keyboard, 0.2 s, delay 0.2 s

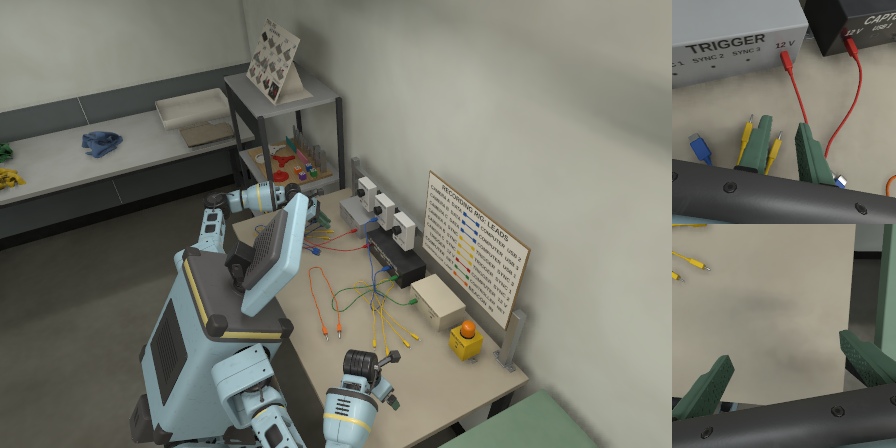R 72 1162 695, 26 94 23, 66 0 -75, 110. L -90 1222 1526, 64 77 -3, -4 0 -100, 26. Base. Camera 1310, -3 63 78, 100 4 0

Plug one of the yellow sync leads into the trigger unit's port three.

L> a12 f9 w3 e2
